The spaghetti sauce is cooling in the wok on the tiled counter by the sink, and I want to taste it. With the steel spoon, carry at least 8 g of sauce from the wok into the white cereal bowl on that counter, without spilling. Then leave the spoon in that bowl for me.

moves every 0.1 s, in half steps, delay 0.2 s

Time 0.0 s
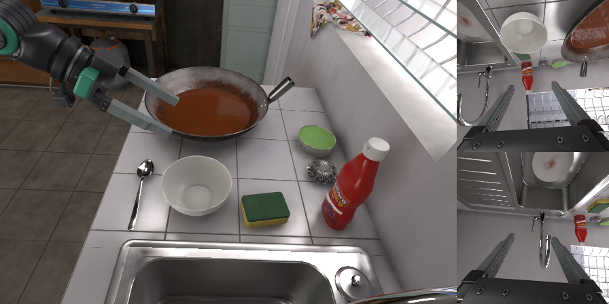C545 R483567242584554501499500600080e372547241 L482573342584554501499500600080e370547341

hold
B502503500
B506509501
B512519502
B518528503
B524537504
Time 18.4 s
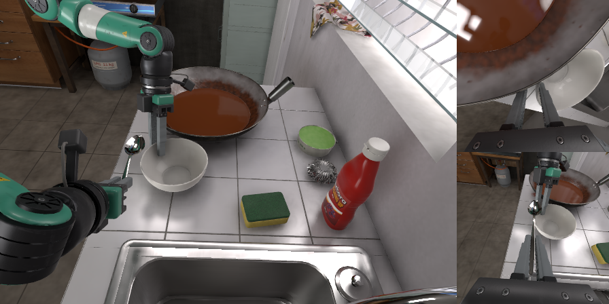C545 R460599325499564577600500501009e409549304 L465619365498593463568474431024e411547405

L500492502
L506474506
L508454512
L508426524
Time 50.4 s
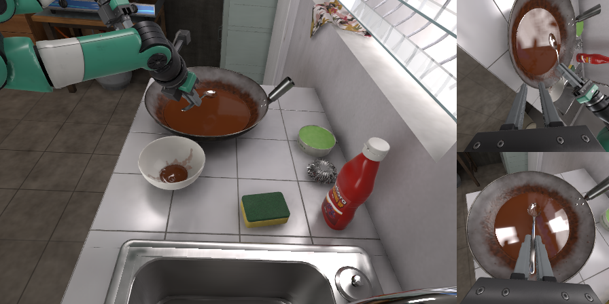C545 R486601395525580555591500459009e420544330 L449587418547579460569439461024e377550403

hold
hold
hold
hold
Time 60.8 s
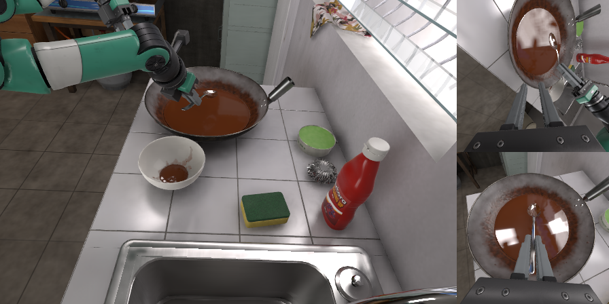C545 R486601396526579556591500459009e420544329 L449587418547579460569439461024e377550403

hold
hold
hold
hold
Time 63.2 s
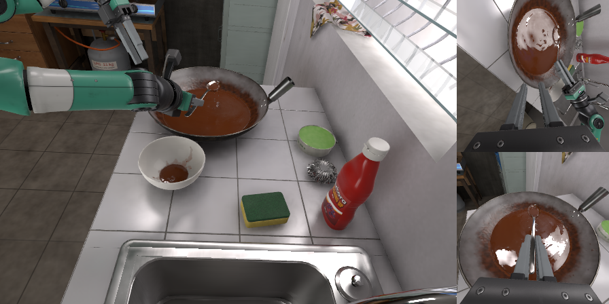C545 R488603399534557574591500458009e417546325 L449587418547579460569439461024e378550403

hold
hold
hold
hold
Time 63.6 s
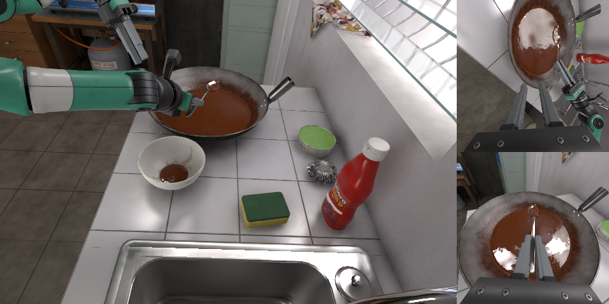C545 R488603399534557574591500458009e417546325 L449587418547579460569439461024e378550403

hold
hold
hold
hold
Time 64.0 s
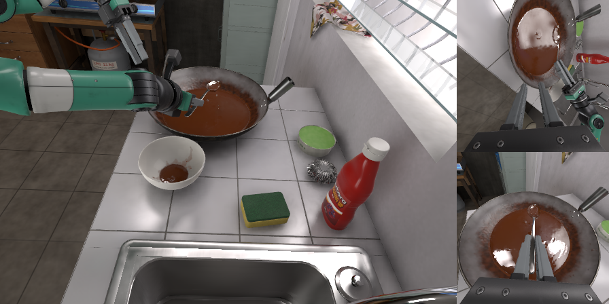C545 R488603399534557574591500458009e417546325 L449587418547579460569439461024e378550403

hold
hold
R500500498
R498502494
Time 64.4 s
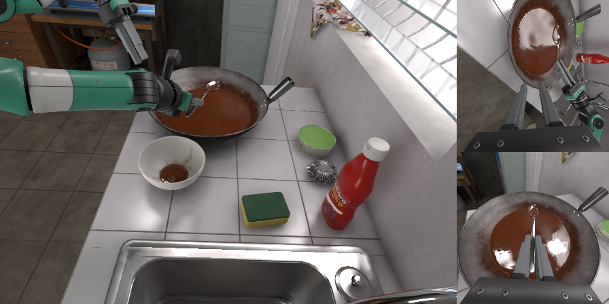C545 R488603399534557574591500458009e417546325 L449587418547579460569439461024e378550403

R494502480
R486500458
R477500422
R467498388
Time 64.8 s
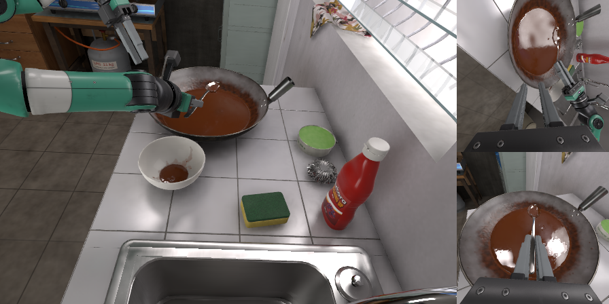C545 R487604396534557574591500458009e415547324 L449587418547579460569439461024e378550403

R457498360498500502500
R454496344496500502500
R450496337494500502500
R450496333494500502500
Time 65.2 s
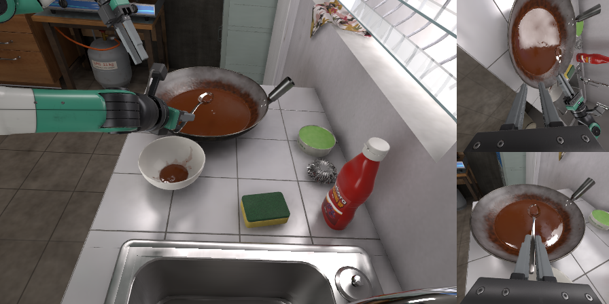C545 R482603376534558574591500458009e404550316 L449587418547579460569439461024e378550403

R450498333492500504500
R450500337492500504500
R455506354
R461512376
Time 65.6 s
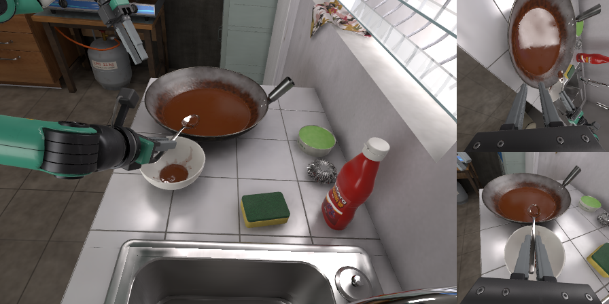C545 R474603350533561572591500458009e395551312 L449587418547579460569439461024e378550403

R473516412
R483518444502500500500
R492514472502500506500
R498508488502500516500
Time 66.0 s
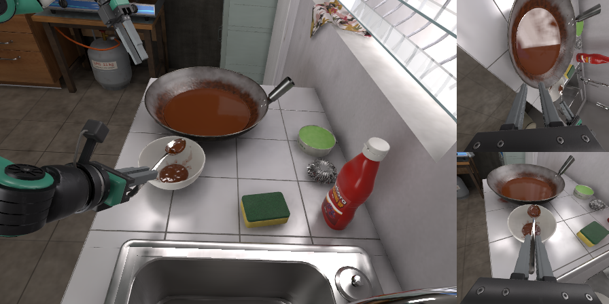C545 R469605334533562571591500458009e395551312 L449587418547579460569439461024e378550403

R500500498500504540500
R500494502499508562500
R500490504499512580500
R500490506501518590500
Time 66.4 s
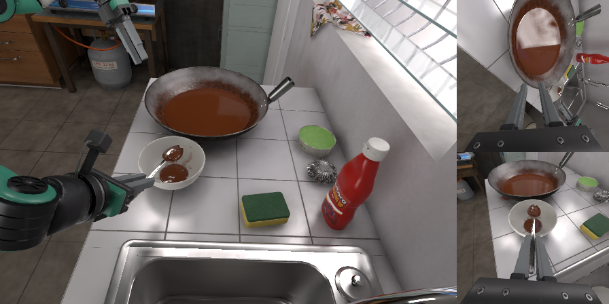C545 R468605332524566571589515457009e400550310 L448587418547579460569439461024e378550403

R500488508499522594500
R502488508499528594500
R502488510497532592500
R504488512497536590500
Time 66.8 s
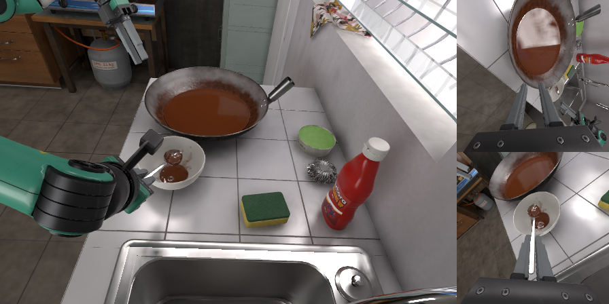C545 R468604334496571570566554448009e415547306 L449587418547579460569439461024e377550403

R504490514495538582500
R506490514495536572500
R504494510495528552500
R502496506498518532500
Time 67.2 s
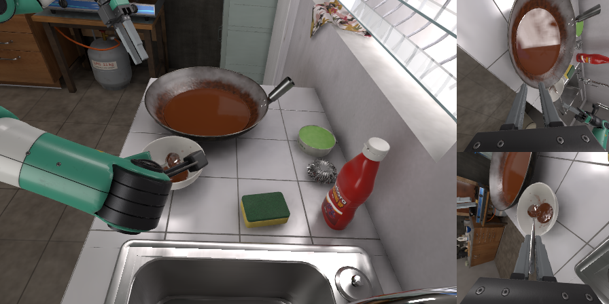C545 R469603335479567571529574439009e426543304 L449587418547579460569439461024e377550403

hold
hold
hold
hold
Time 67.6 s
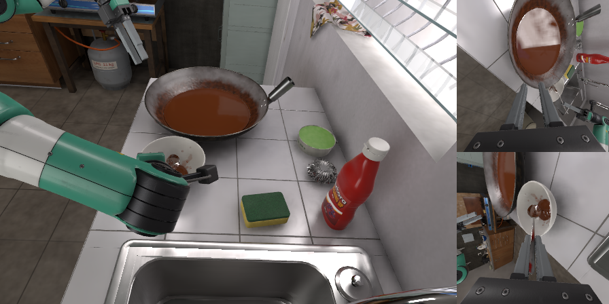C545 R469602336474564572508576436009e432540303 L449587418547579460569439461024e378550403

hold
hold
hold
hold
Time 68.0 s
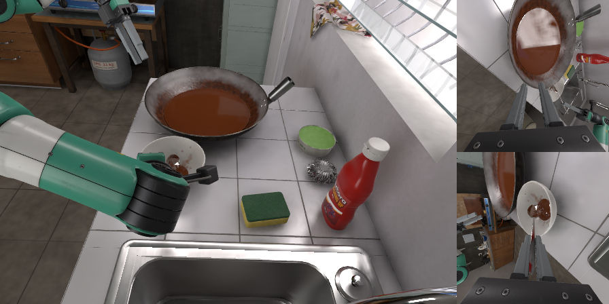C545 R469602336475564572508576436009e432540303 L449587418547579460569439461024e378550403

hold
hold
hold
hold
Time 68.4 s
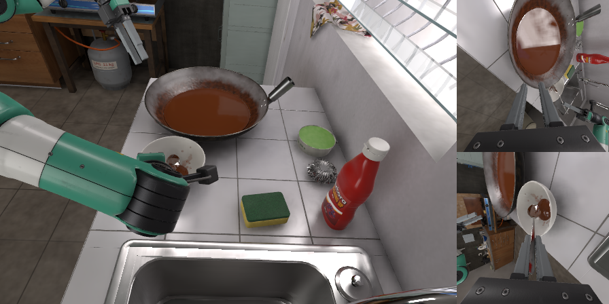C545 R469602336475564572508576436009e432540303 L449587418547579460569439461024e378550403

hold
hold
hold
hold
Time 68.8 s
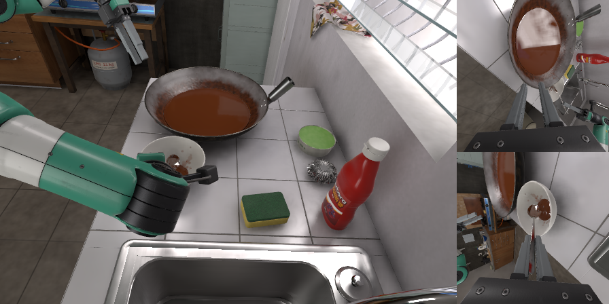C545 R469602336475564572508576436009e432540303 L449587418547579460569439461024e378550403

hold
hold
R500494498500496490500
R496488496502492476500
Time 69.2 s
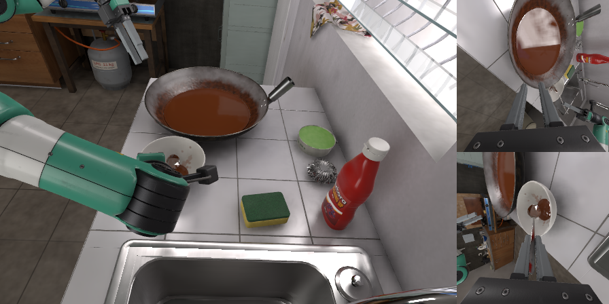C545 R469602336475564572508576436009e432540303 L449587418547579460569439461024e378550403

R494490492504480454500
R492496488505468432500
R494504486505460414500
R494508486503460404500
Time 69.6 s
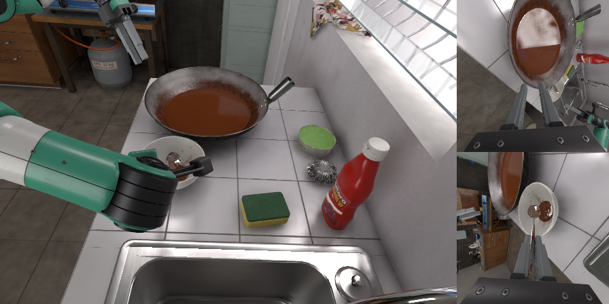C545 R469601335480567572523574437009e427542304 L449587418547579460569439461024e378550403

R496512488503462400500
R498512490501468398500
R500514494501474396500
R502512500501480400500
